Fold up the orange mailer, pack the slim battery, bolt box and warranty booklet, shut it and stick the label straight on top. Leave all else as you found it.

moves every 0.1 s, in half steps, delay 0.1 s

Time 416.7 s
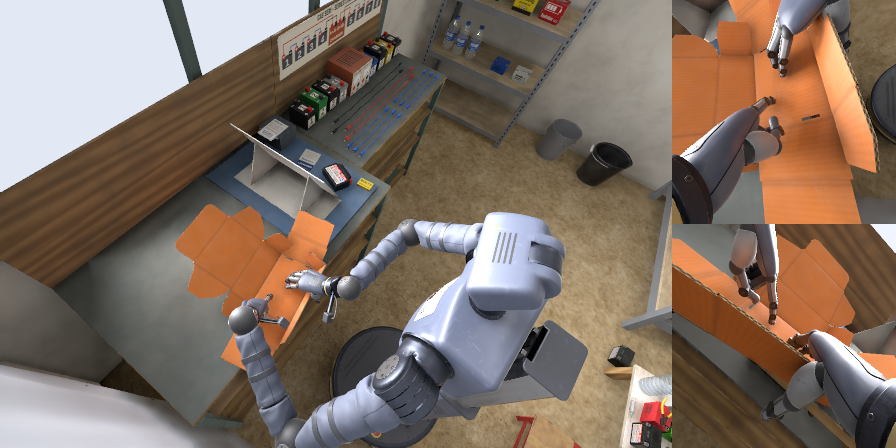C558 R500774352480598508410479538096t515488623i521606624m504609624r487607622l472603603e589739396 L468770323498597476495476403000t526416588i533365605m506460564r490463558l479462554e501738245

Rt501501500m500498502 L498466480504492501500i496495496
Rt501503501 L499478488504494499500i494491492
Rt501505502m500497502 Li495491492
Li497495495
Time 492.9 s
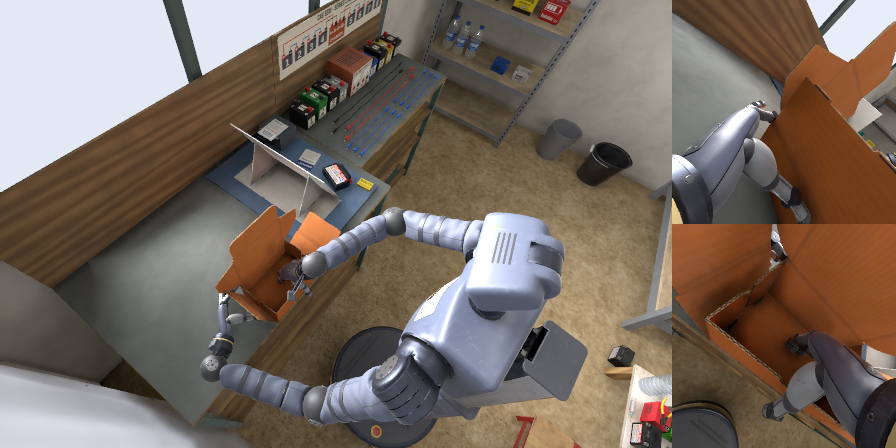C558 R493767354520597488415523547096t515491623i521606624m504605625r487607622l472603603e571721395 L458758341571514569570501428096t515536607i528398625m504347602r482355598l461376584e516754266

hold
Rm501503501
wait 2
Rm501504501
Rt501502500
hold
Rt500501500m501505500
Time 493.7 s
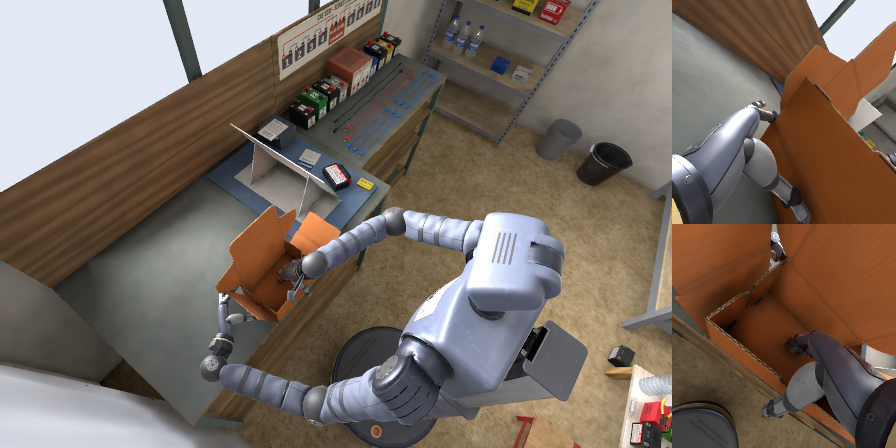C558 R493767354520597489415523548096t516492623i521606624m504605626r487607622l472603603e571721395 L458758341571514569570501428096t515536607i528398625m504347602r482355598l461376584e516754266

Rt500501501
hold
Rt500501500
Rt500500499
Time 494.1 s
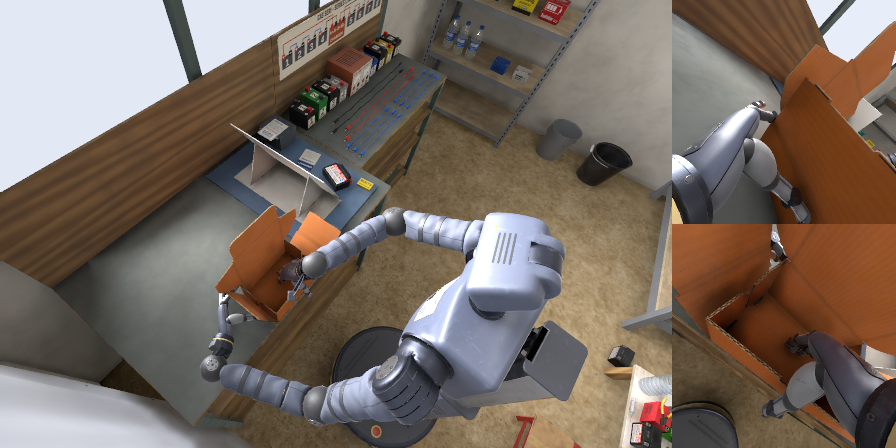C558 R494767354520597489415523547096t516492624i521606624m504606626r487607622l472603603e571721395 L458758341571514569570501428096t515536607i528398625m504347602r482355598l461376584e516754266

Rm501505499
Rt499500500
hold
Rm500506500
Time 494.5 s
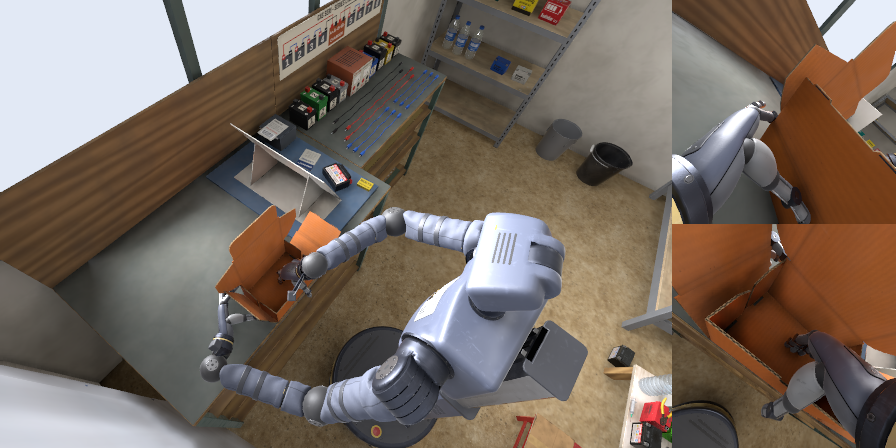C558 R494767354520597488415523547096t515491623i521606624m504606625r487607622l472603603e571721395 L458758341571514569570501428096t515536607i528398625m504347602r482355598l461376584e516754266

hold
hold
Rt500501500
Rm501506501
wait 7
Rm501507499
hold
Rt501501500
hold
hold
hold
hold
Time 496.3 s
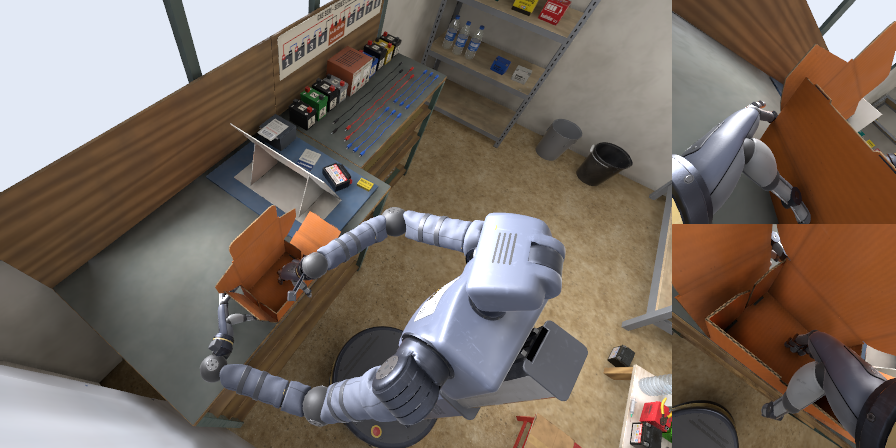C558 R494767354520597489415523548096t516491623i521606624m504606625r487607622l472603603e571721395 L458758341571514569570501428096t515536607i528397625m504347602r482355598l461376584e516754266

Rm501507500
hold
Rt499500501m501508500
Rt499500500
hold
hold
hold
Rm501508499
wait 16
Rm501509499
hold
hold
hold
hold
hold
hold
Rm501509498
hold
hold
hold
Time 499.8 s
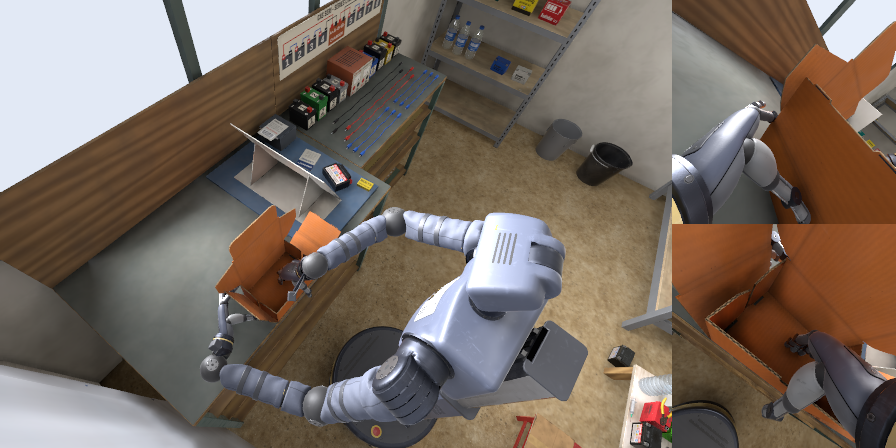C558 R494767354520597488415523548096t516491623i521606624m504607625r487607622l472603603e571721395 L458758341571514569570501428096t515536607i528397625m504347602r482355598l461376584e516754266

hold
Rm501508500
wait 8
L509502504496486495500
Rm501508500 L518498505493472490500
Rm501509500 L516492504486476481500
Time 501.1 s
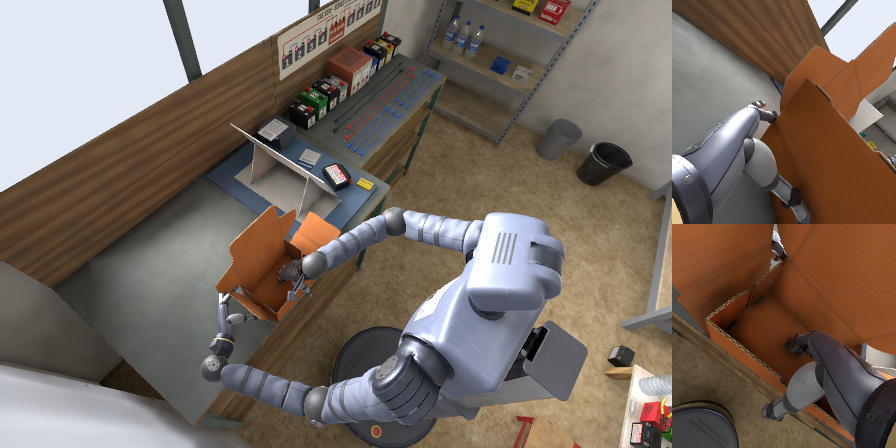C558 R494767354520597489415523548096t515491623i521606624m504606625r487607622l472603603e571721395 L459757341566513574575498434096t514536607i528397625m504347602r482355598l461376584e522757264

L509488504480486474500
Rt501501500 L501486504477492471500
Rm500509499 L500486506478492473500
L505490509479484485500
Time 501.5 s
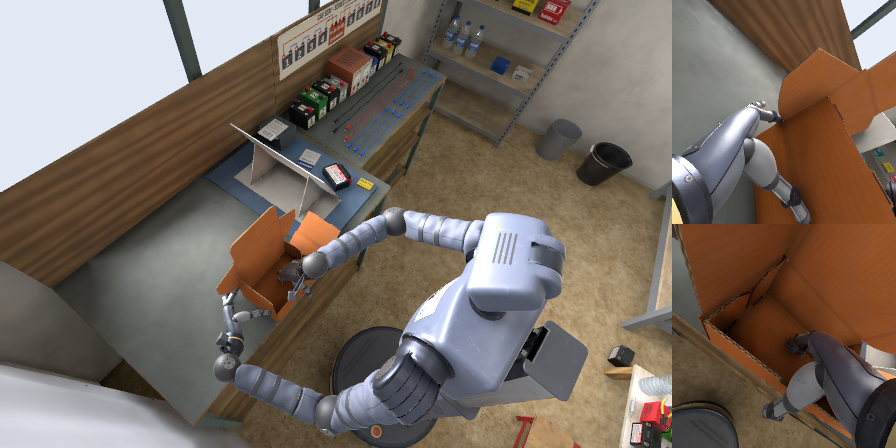C558 R494767354520597489415523547096t516492622i521606624m504606626r487607622l472603603e571721395 L461754342560513579579472445096t515536607i527397625m504347602r482355598l461376584e523757259

L512494513481474497500
L514500515486470508500
Rm501510499 L515504517490470515500
L516508520491470519500
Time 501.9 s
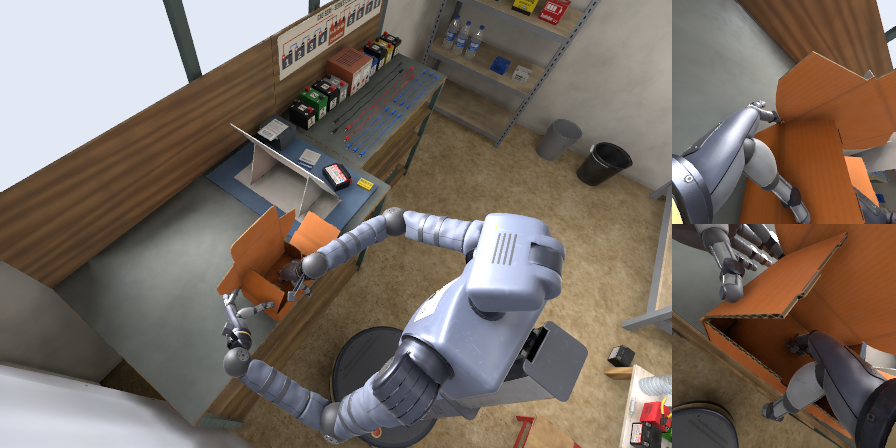C558 R494767354520597489415523547096t516492622i521606624m504606626r487607622l472603603e571721395 L463753344542524587589471465096t516537606i527395625m504347602r482355598l461376584e531759256

L515512523491468521500
Rm501510498 L513512523488468518500t498500500e559516517
L512512521487470514500e547510512
Rm501511498 L510514520492474515500e541506507
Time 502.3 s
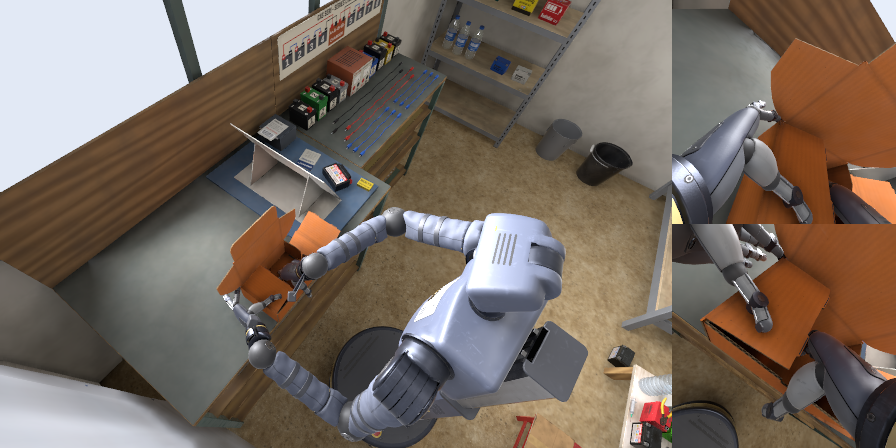C558 R494767354520597489415523548096t516492622i521606624m504606625r487607622l472603603e571721395 L463755347520533592597479486096t517537606i527393624m504347602r482355598l461376584e543762258

L509516518497478518500e540504501
L508520514506488523500e525498470
L507524510513496525500e509492452
L507524509509500518500
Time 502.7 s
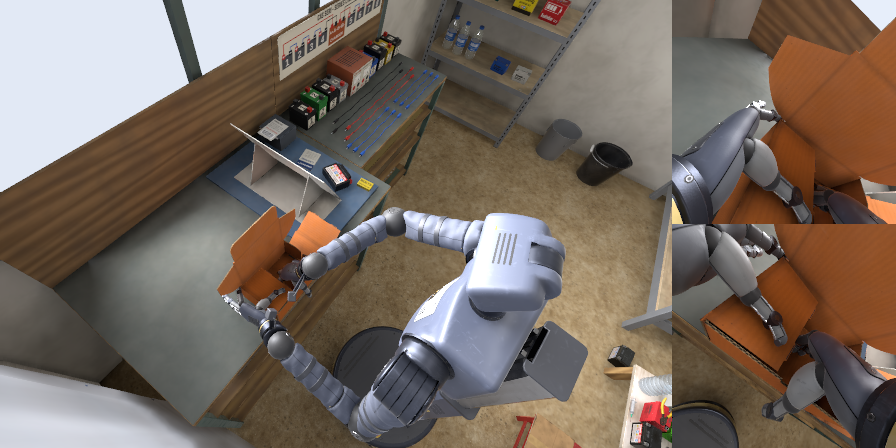C558 R494767354520597489415523547096t516492622i521606624m504606625r487607622l472603603e571721395 L464756348503533594600494500096t518537606i526392623m504347602r482355598l461376584e547761253

hold
hold
hold
Rt499500501
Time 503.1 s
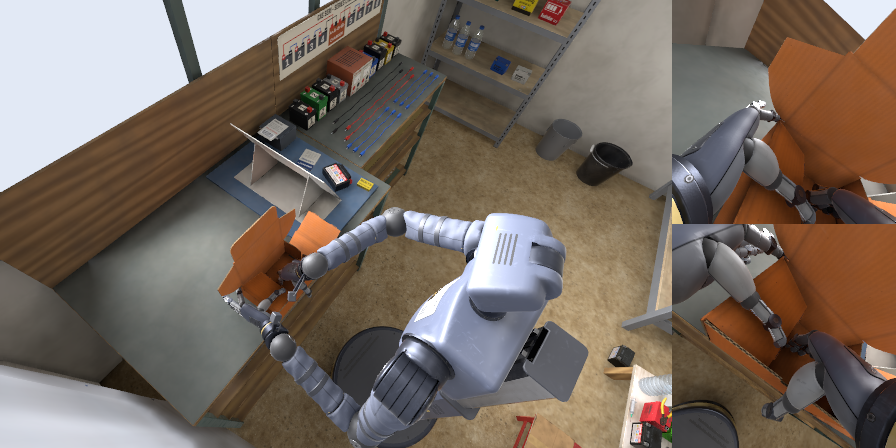C558 R494767354520597489415523548096t516492622i521606624m504606625r487607622l472603603e571721395 L464757348502532595600497499096t521537606i525392623m504347602r482355598l461376584e546761252

hold
Rm501511499
hold
hold
Rt500501500
hold
hold
Rt500501500
Rm502510499
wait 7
Rm501511499
hold
hold
Rm501511498
hold
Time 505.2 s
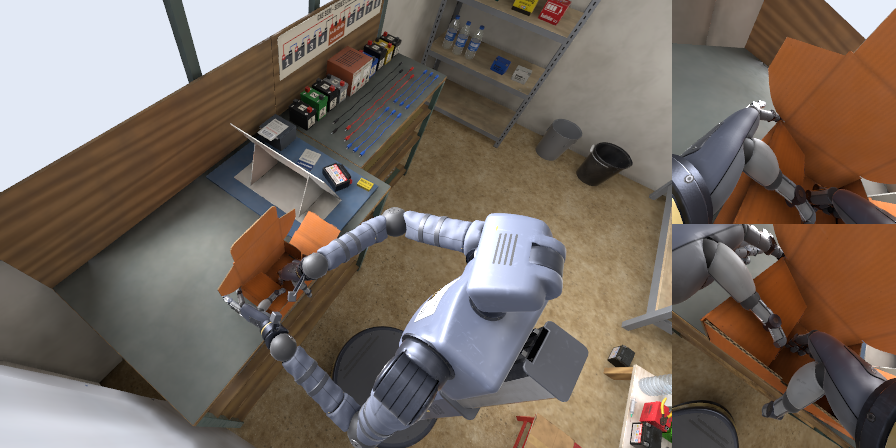C558 R494767354520597489415523548096t516492623i521606624m504607625r487607622l472603603e571721395 L464757348501532595600497500096t521537606i525392623m504347602r482355598l461376584e547761252

hold
hold
hold
hold
Rt501500500
hold
hold
hold
hold
Rt499500500
hold
hold
Rm501511498
hold
hold
hold
hold
hold
hold
hold
hold
hold
hold
hold
hold
hold
hold
hold
hold
hold
hold
Rm501510498
hold
hold
R501518504
hold
hold
hold
hold
hold
Rm500510499
hold
hold
hold
Rm501510500
hold
hold
Rm501510499
hold
hold
hold
hold
Rm502510498
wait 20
Rm501510498
hold
hold
hold
hold
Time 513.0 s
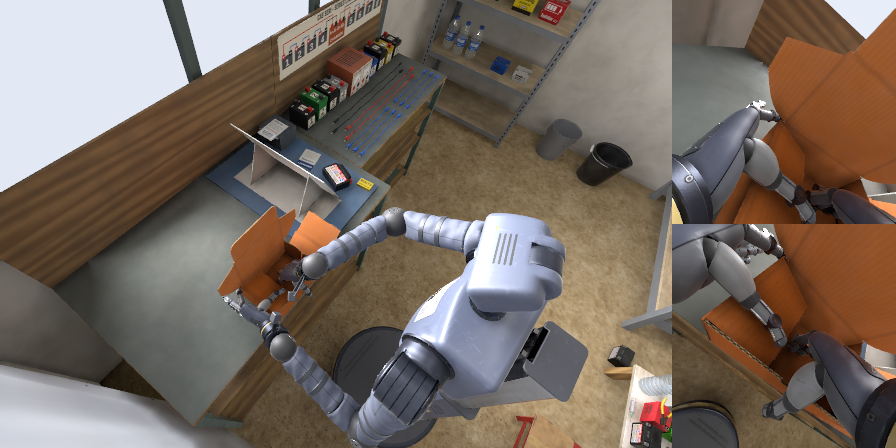C558 R494767354520597489415523548096t516492623i521606624m504606626r487607622l472603603e571721395 L464757348501532595600497500096t521537606i525392623m504347602r482355598l461376584e547761252

Rm501510499
hold
hold
Rm501509500
hold
hold
hold
hold
hold
hold
hold
hold
hold
Rm501510498
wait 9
Rm501510499
hold
hold
hold
hold
hold
hold
hold
Rm501509500
hold
hold
hold
hold
hold
Rm501510498
hold
hold
hold
hold
Rm502510499
hold
hold
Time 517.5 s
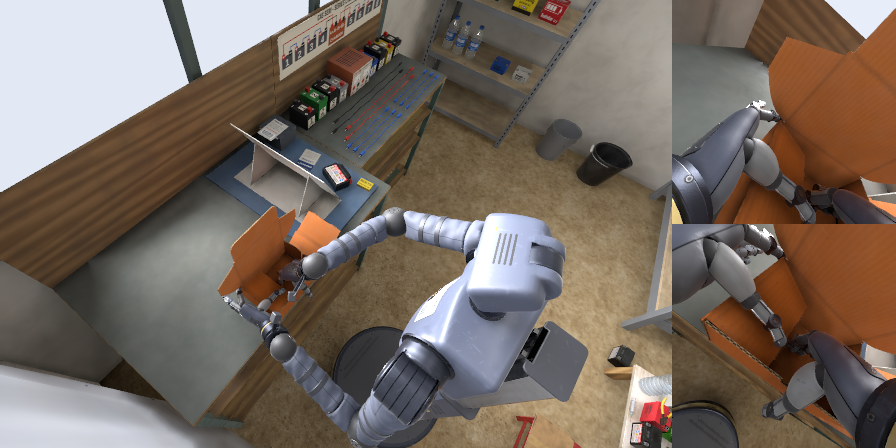C558 R494767354520597489415523548096t516492623i521606624m504606625r487607622l472603603e571721395 L464757348501532595600497500096t521537606i525392623m504347602r482355598l461376584e547761252

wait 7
Rm501510499
hold
hold
hold
R503516503497498497500m501510498
R509502504504496507500
R518482503509492518500
R518448505509486518500t499499500m500498500
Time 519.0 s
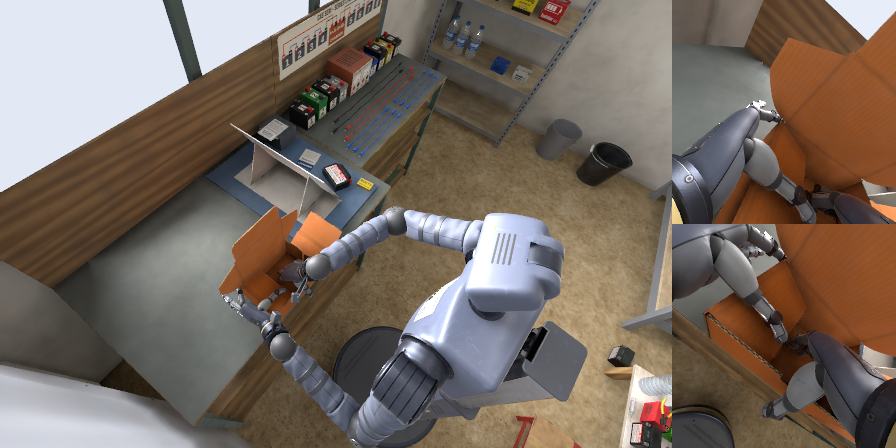C558 R496766354512599493412514546096t516492623i521606624m505616624r487607622l472603603e574722398 L464757349501532595600497500096t522537606i526393624m504347602r482355598l461376584e547761253

R514424506506478513500t499497500m499492501
R508414508502472508500t500496500m499491501e507458540 Li501506502
R505416511501468502500m499494501 Li501504501
R499440513501466502500
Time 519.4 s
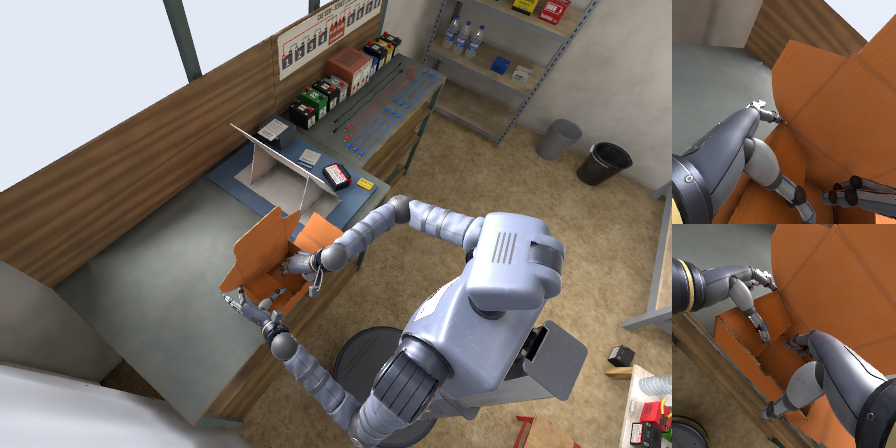C558 R498748356506600498404506528096t515488623i521606624m504607625r487607622l472603603e576714406 L464757349501532595600497500096t522537606i526395625m504347602r482355598l461376584e548761253

R497470511499466502500
R493490510497466505500
R491500511497464505500
R489506511499464504500
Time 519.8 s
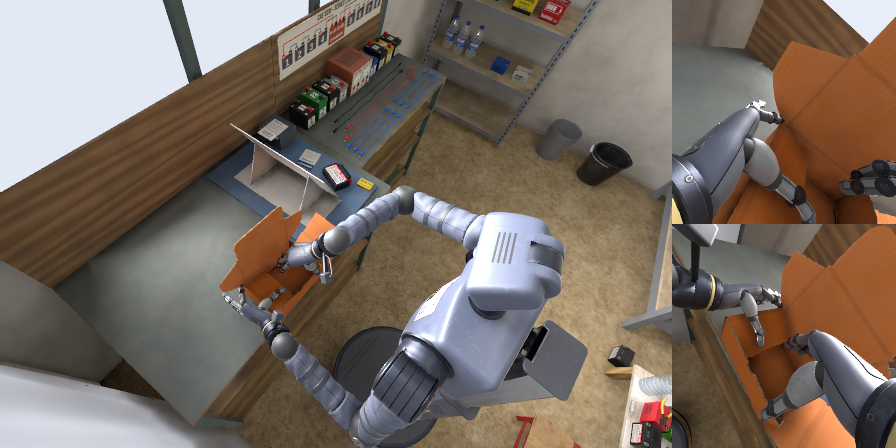C558 R497744358503600499400503501096t515488623i521606624m504606625r487607622l472603603e579712411 L464757349501532595600497500096t522537606i526397625m504347602r482355598l461376584e548761253

R489506511499466504500
R487504512497466505500
R485504513497464505500
R485506513499464504500
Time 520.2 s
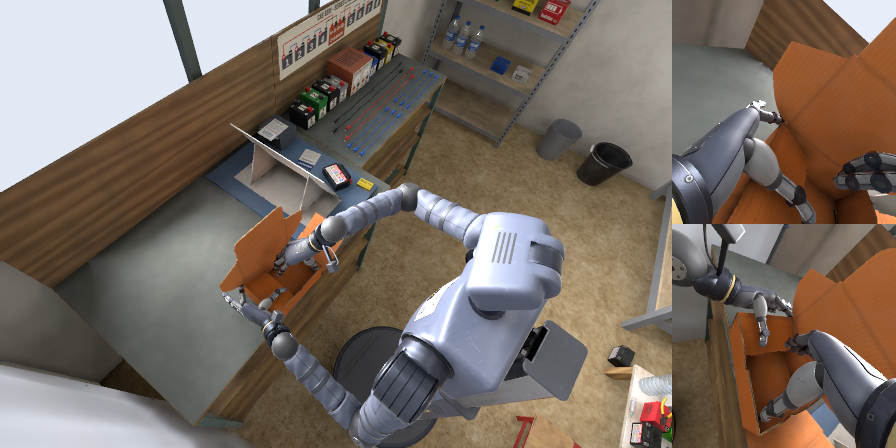C558 R494744361500600498403500474096t515488623i521606624m504606625r487607622l472603603e582711413 L464757349501532595600497500096t522537606i526397625m504347602r482355598l461376584e548761253

R485506513499464504500
R483504513497464505500
R480504512498466507500
R477508508500466506500
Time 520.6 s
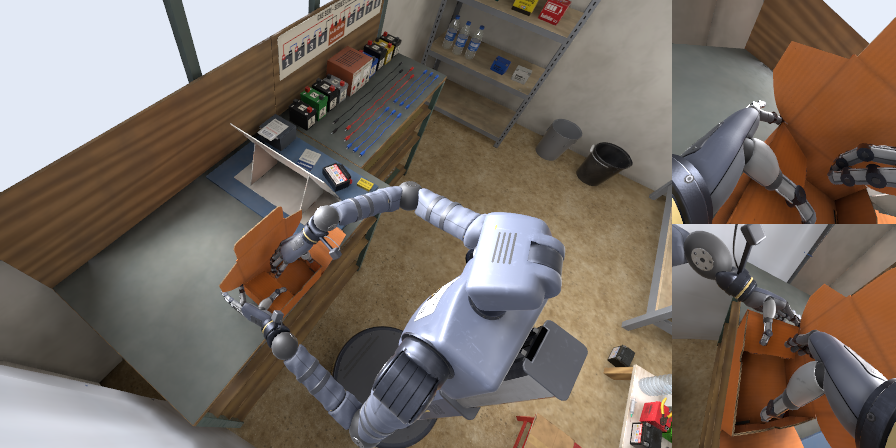C558 R491745363497600497414495449096t515488623i521606624m504606625r487607622l472603603e582711414 L464757349501532595600497500096t522537606i526397625m504347602r482355598l461376584e548761253

R477516506499466504500
R475530501497468505500
R476548494495472505500
R478556489497480505500e487522475
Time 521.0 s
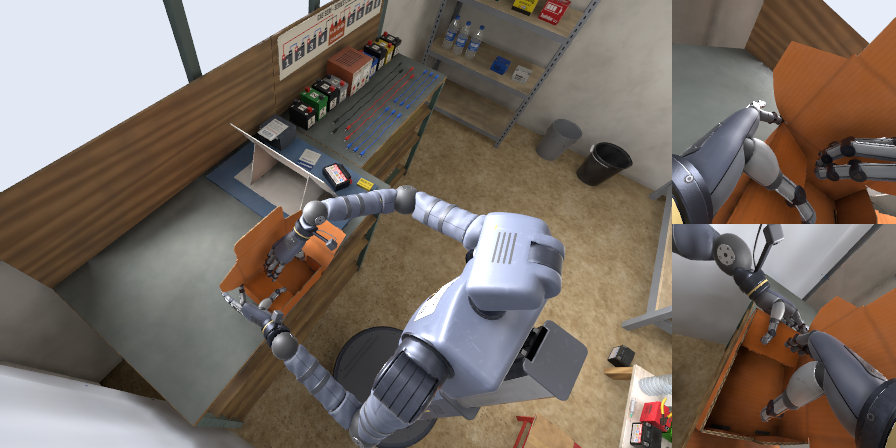C558 R486751363494600493429491431096t515488623i521606624m504606625r487607622l472603603e579714409 L464757349501532595600497500096t522537606i527397625m504347602r482355598l461376584e548761253

R481556485499488502500e489518476
R483554482
R484550480
R486546479
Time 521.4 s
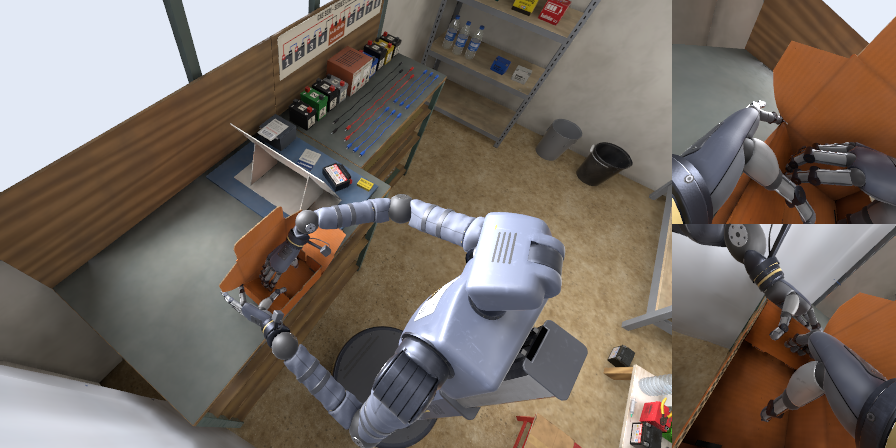C558 R482764359493599492433489427096t515488623i521606624m504606625r487607622l472603603e576718403 L464757349500532595600498501096t521537606i527397625m504347602r482355598l461376584e548761253

R484540480
R487534485i500499500
R490530488
R493528491m500502500
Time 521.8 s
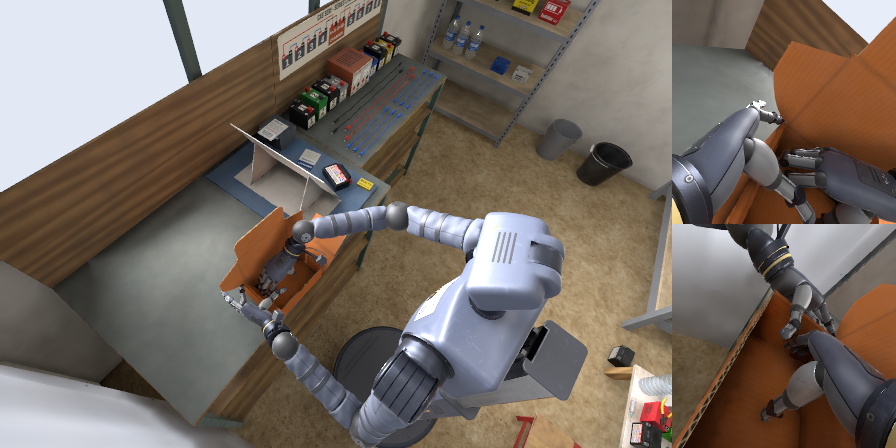C558 R480769357493599492432489427096t515488623i521602625m504603626r487606622l472603603e574721399 L464757349500532595600498501096t520537606i527397625m504347602r482355598l461376584e548761253

R493528491m500504500
R493524491i500504499m500506499
Rm500508499r500502499
Rr500503499
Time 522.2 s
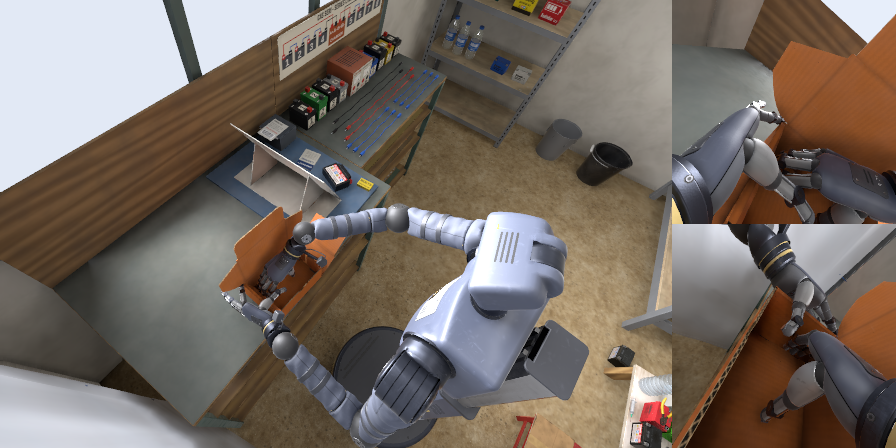C558 R480770357491599491432488428096t515487623i521600625m504601626r487605622l472603603e574722399 L464757349500532595600498500096t520537606i526396625m504347602r482355598l461376584e548761253

Rt499502501i500504499m500510499
Ri500503499m500510498r500503499
Rm500511498r500504499
Ri500502499m500512497
R495520491i500501500m500513497 L501516502
R495516491t499502501i500500501m500514497 L501514502
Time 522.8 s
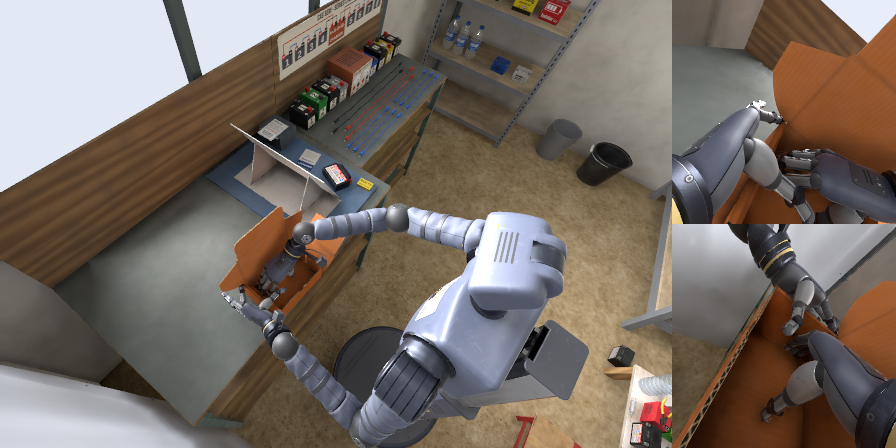C558 R480770357492599492432488428096t515487623i521601625m504602626r488605622l472603603e574721399 L464757349500532595600498500096t520537606i526396625m504347602r482355598l461376584e548761253

Ri500498501m501515497r500504499
Ri500498501m500515496r500505499
Ri499500500m500516496
Ri500505499
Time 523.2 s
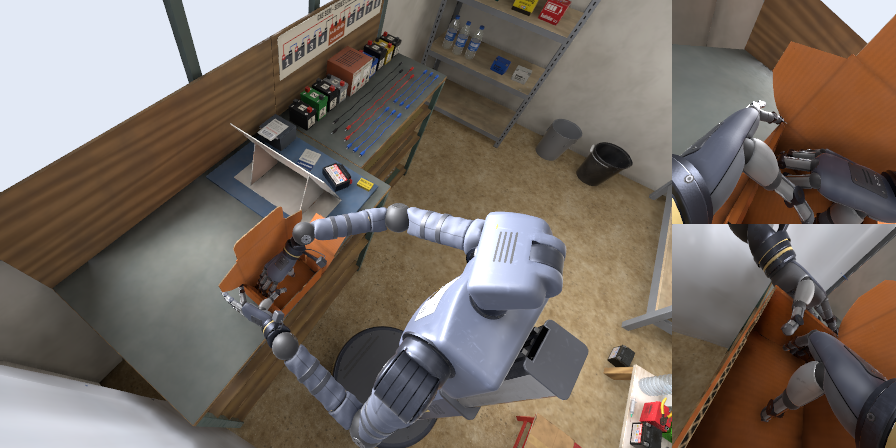C558 R480770357492599492432489428096t515488623i521601626m504603626r488606622l472603603e574721399 L464756349500531595600498500096t519537606i526396625m504347602r482355598l461376584e548761253

Ri500506498m500517495r500505498
hold
Ri501506498m500518495r499504498
Ri501507498m500518495 L501514504
Rt500499500i501513495m500513498r499513495l501500500
Ri502513495m500518495r498517493l501500500 Li501506502
Rt500499500i503512495m501518495r497517492l500501500
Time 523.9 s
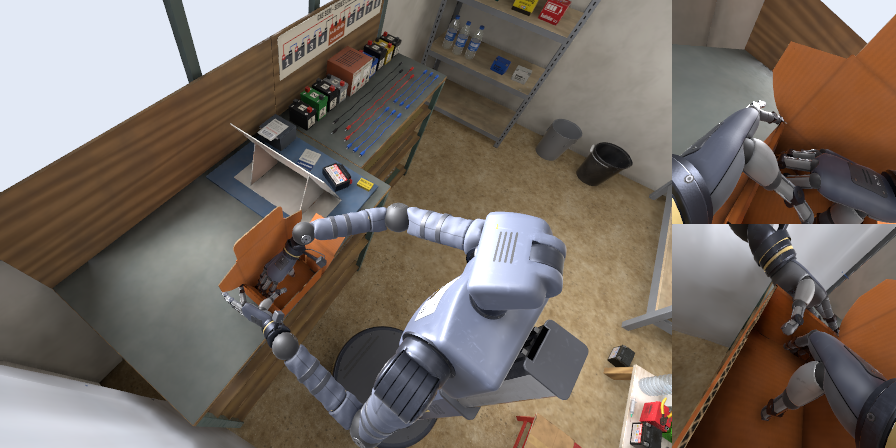C558 R480770357493599493432490428096t515489623i521603625m505605626r488609621l473603603e574721399 L464756349500531595600498500096t519537606i526396625m504347602r482355598l461376584e548761253

Ri505512495m501518494r495517492l499500500
Ri506512494m501518494r493517492
Ri508516492m501518494r492516492
Ri508516492m500518494r490516491 Lt497500500
